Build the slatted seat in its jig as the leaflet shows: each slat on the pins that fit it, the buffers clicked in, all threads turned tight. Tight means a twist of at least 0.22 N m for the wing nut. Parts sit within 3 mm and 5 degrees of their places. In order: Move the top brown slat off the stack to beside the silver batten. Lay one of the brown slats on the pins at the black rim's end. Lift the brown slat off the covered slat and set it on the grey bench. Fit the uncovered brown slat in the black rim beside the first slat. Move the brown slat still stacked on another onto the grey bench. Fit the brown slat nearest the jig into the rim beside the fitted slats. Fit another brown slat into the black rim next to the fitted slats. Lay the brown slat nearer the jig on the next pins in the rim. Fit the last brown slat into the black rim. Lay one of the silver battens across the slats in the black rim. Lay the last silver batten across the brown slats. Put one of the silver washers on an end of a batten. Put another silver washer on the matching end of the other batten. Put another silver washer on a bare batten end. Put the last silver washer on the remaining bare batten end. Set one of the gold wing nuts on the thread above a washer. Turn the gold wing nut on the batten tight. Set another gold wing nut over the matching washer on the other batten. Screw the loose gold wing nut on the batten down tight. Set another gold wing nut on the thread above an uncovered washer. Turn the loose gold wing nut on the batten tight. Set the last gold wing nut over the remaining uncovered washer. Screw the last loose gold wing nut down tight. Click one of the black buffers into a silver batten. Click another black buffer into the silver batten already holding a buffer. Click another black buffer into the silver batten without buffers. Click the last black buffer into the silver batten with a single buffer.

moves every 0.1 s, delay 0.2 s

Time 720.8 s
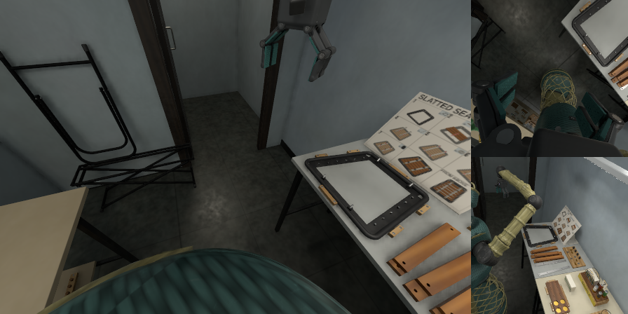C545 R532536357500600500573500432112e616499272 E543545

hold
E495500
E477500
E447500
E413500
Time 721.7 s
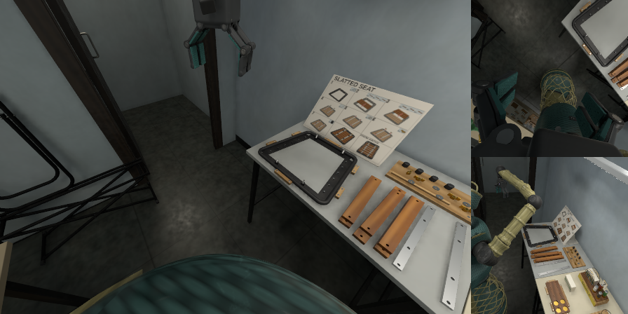C545 R481536360500600500594500465112e591499313 E521545

E387500
E418500
E452500
hold
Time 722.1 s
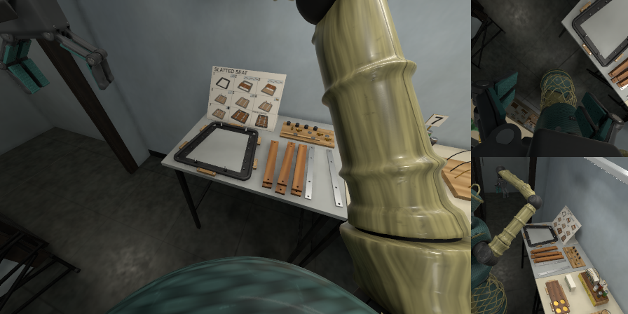C545 R416536330500600500598500520112e533499348 E489545

hold
hold
hold
hold
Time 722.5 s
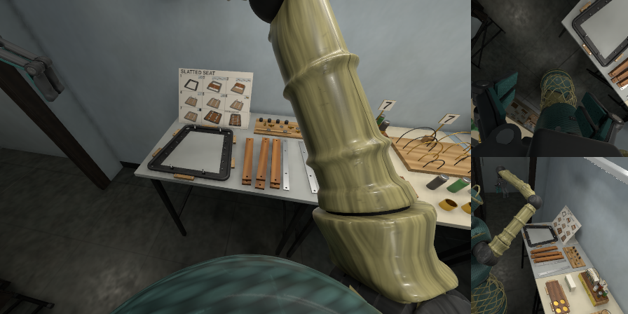C545 R405536319500600500595500531112e519499351 E482545

hold
R505503502
R511506506500501500495
R521511512500503500500
R530516517500504500491
R539522522500505500500
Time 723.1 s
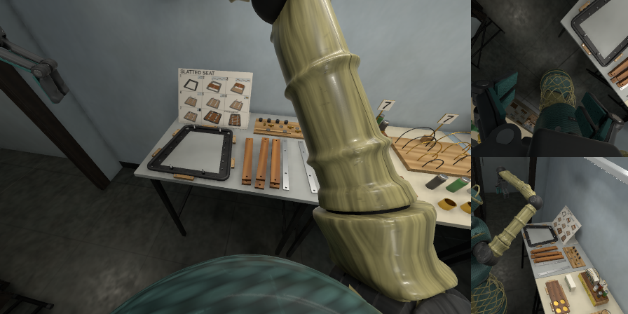C545 R407537321500600500595500531111e522499352 E482545

R545526525500505500494
R549528527500506500500
R550528528499506500495
R549528528499506499500
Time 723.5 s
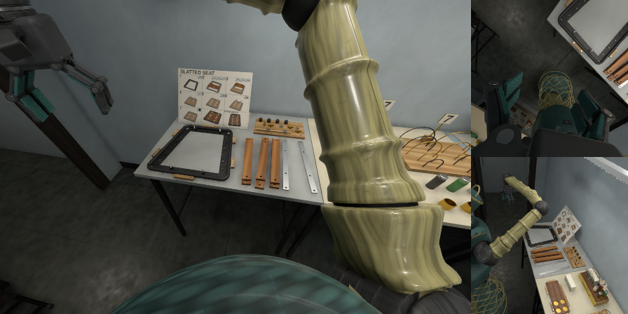C545 R420545328500600501597500525100e539504359 E482545

R549528527500506499494
R549528527500506499500
R550528527500506499495
R549528528500506499500
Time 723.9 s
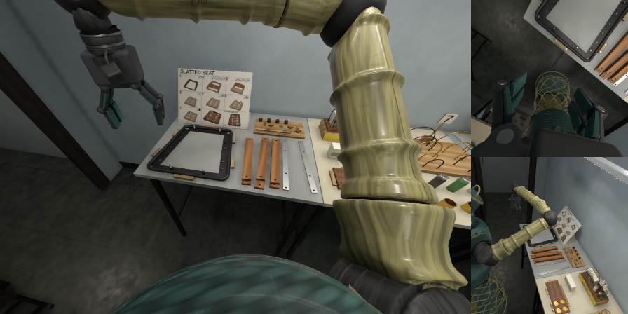C545 R445559342499600500599501515085e563513364 E482545

R549528528500506500494
R549528527500506500500
R549528527500506499495e550527494
R549529527500506499500e548526491
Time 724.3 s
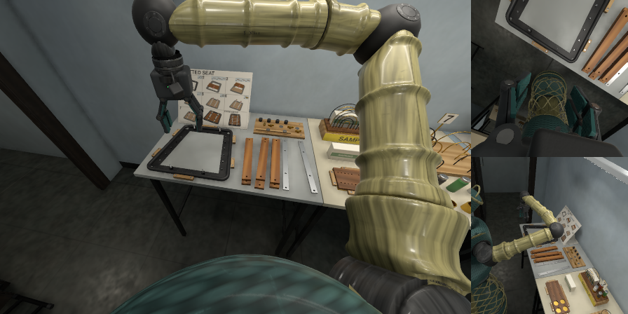C545 R466572354499600500600501505073e587523365 E482545

R549529528501506499495e548526488
R549528527501506499500e546526486
R549528527500506499494e544526484
R549528528500506499500e541525482
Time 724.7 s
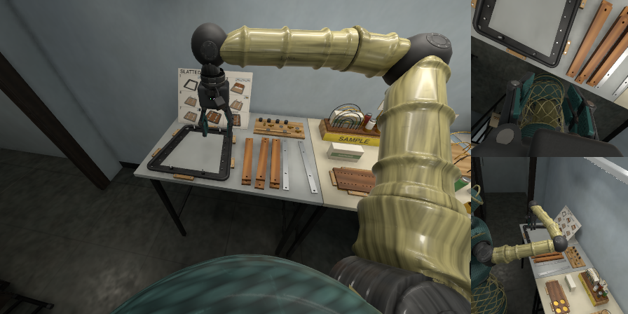C545 R488584366500600500600500496063e609534361 E482545

R549529528500506500495e539525480
R548529527501506500500e537525479
R546532525501506499500
R539541522500504499500
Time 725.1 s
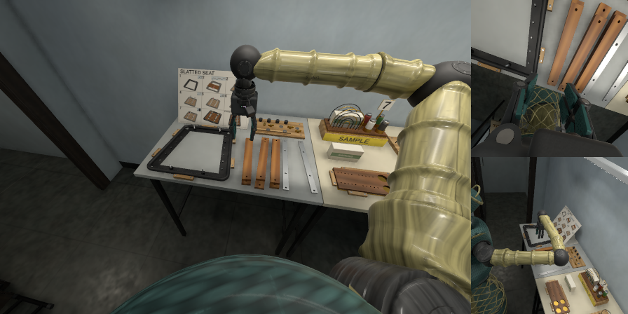C545 R510597379500600499599500487051e628546353 E482545

R531548518500502500500
R522546513501501500500
R514538508
R508529505
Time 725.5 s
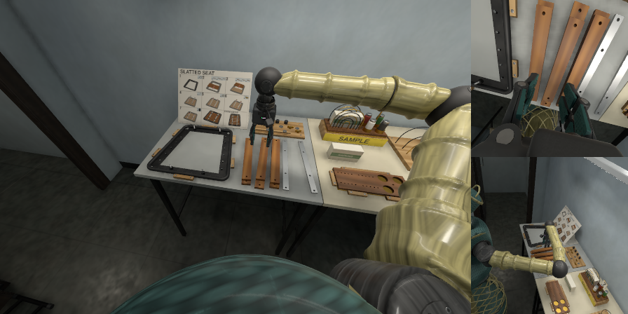C545 R528615389500600499598500481052e640556345 E482545

R505520503
R503510502
hold
hold
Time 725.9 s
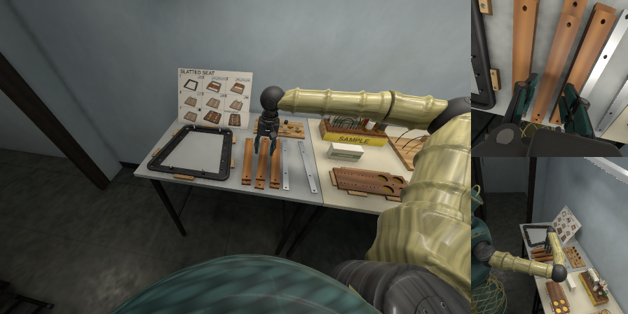C545 R533629391500600500598500481052e643561343 E482545

hold
hold
R499509500500500500495e498505502
R498518500e498509503
R499521500
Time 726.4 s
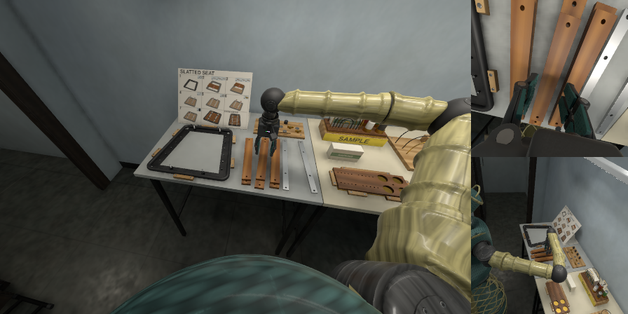C545 R533629392500600500598500481052e643561343 E482545

R499518500
R499514499
R500510499
R500506499
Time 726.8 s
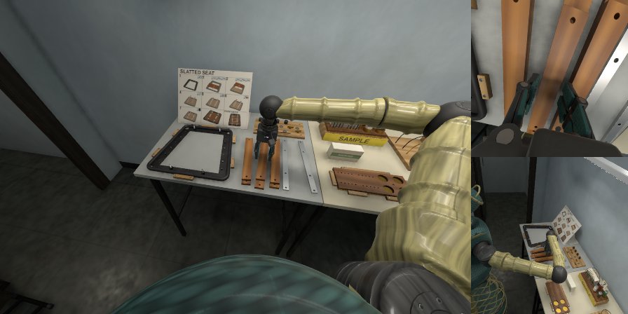C545 R533637392500600500598500481047e642564344 E482545

hold
hold
R499499500500501499460
R499499500500501499460
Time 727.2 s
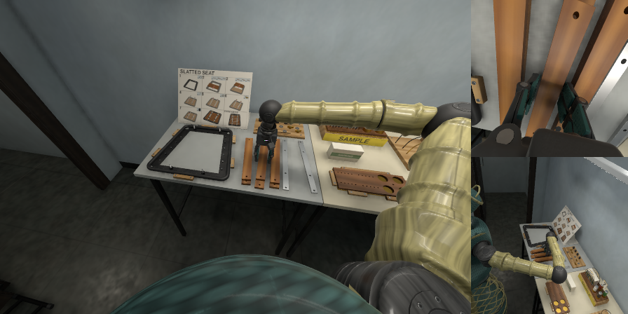C545 R533641392500600500598500481047e642565344 E482545

R500499500500500500460
R500500500500499500490
R500500499500500500490
R499500499500500500490
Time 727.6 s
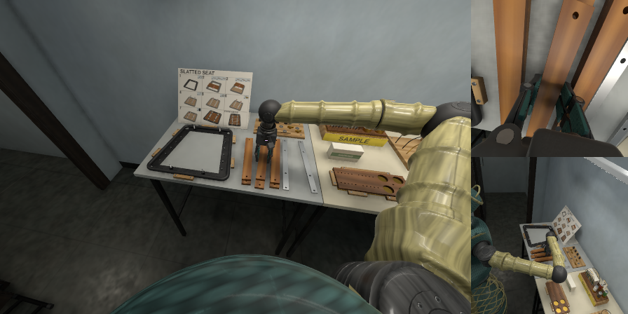C545 R533640392500600500598500480038e642565344 E482545

hold
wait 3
R499495500
R500490500
R500482500
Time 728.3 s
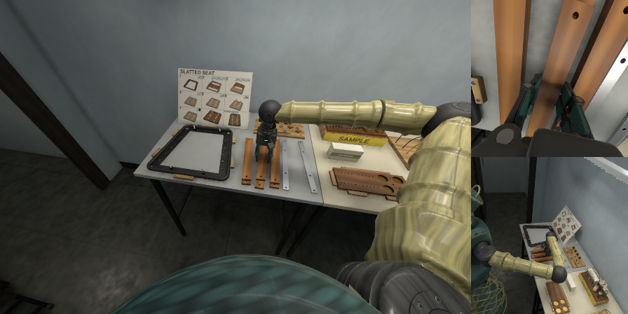C545 R533640392500600500598500481038e642565344 E482545

R504475499
R521476497500499500500
R540481495500497500500
R553490494500496500500
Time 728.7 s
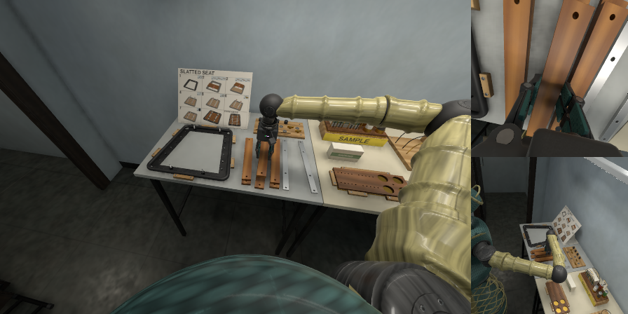C545 R534633392500600500598500480038e643563343 E482545

R557497494500496500500
R558501493499496499500
R557501493500495499500
R552506494500496499500
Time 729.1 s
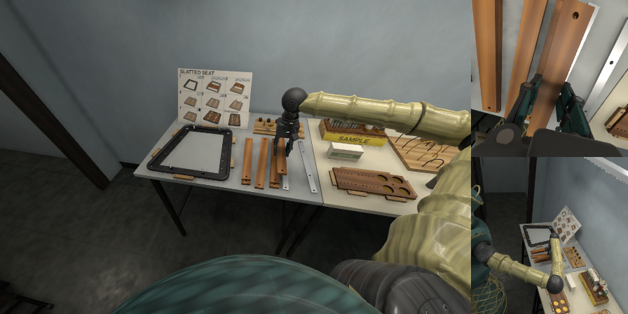C545 R554628389499600501599501486038e658566326 E482545

R544510495
R532511496
R522510497
R511506498
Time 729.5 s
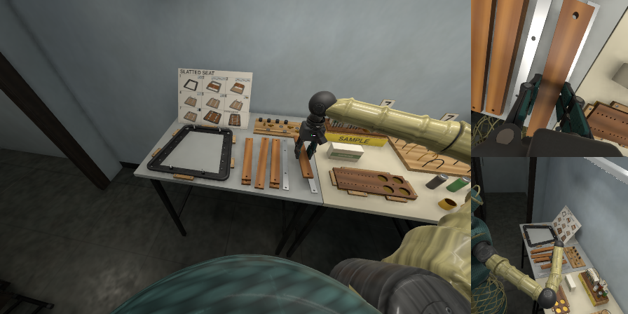C545 R577631387500600500600500491038e669573308 E482545

hold
R499499500
hold
R499499500
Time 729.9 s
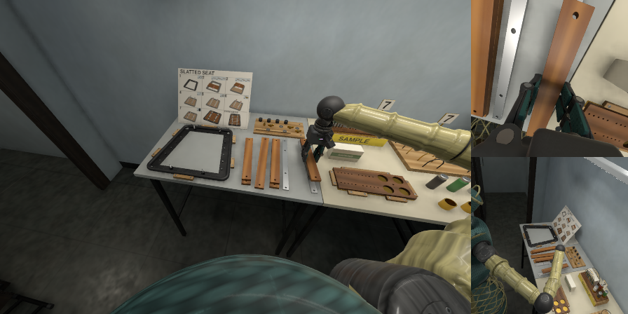C545 R583634386500600500600500491038e671575303 E482545

hold
R498499500
hold
hold
hold
